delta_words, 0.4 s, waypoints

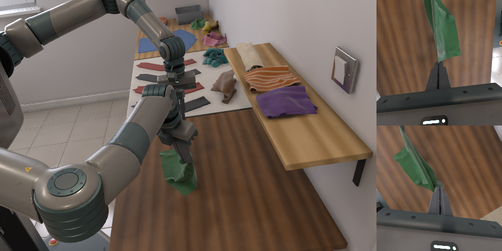R -74 610 719, 15 96 23, 83 0 -56, 2. L -92 610 953, 0 100 -5, -100 -1 -9, 2. Base. Camera 1528, -6 56 82, 99 11 0

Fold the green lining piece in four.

R right 32 down 30 away 2 tipaway 1 cw 1 close 2 L right 32 down 30 away 4 tipright 1 close 2 B500500500
